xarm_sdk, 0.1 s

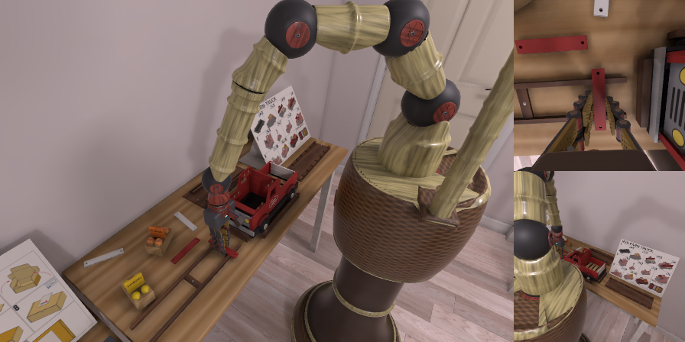R 530 240 32, 0 0 -100, -28 -96 0, 21. Base. Camera 239 781 799, 25 -76 -60, -95 -32 1
arm.set_servo_cartesian([530.1, 239.9, 31.7, -180.0, 0.1, -16.5])
arm.set_gripper_position(138)
base.move(0.0, 0.0, 0.0)

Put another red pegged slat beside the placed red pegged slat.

arm.set_servo_cartesian([530.4, 237.6, 47.7, -180.1, 0.2, -16.5])
arm.set_gripper_position(100)
base.move(-0.1, -0.2, 0.0)
